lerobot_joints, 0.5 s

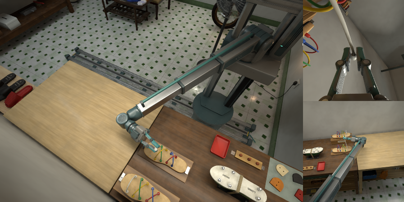R joints 26 80 239 239 94 -107 -62, 920 -175 197, 16 98 12, -81 6 59, 12. Torso joints 638. Base. Camera 1109 -62 947, -45 -31 -84, -55 84 -1
{"j1.pos": 25.5, "j2.pos": 80.2, "j3.pos": 239.1, "j4.pos": 239.1, "j5.pos": 94.5, "j6.pos": -107.3, "j7.pos": -61.8, "grip.pos": 13, "t1.pos": 638.0, "forward.pos": 0.0, "left.pos": 0.0, "turn_left.pos": 0.0}

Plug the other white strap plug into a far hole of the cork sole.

{"j1.pos": 25.7, "j2.pos": 80.5, "j3.pos": 239.9, "j4.pos": 239.9, "j5.pos": 91.5, "j6.pos": -106.6, "j7.pos": -52.3, "grip.pos": 0, "t1.pos": 638.0, "forward.pos": 0.0, "left.pos": 0.0, "turn_left.pos": 0.0}
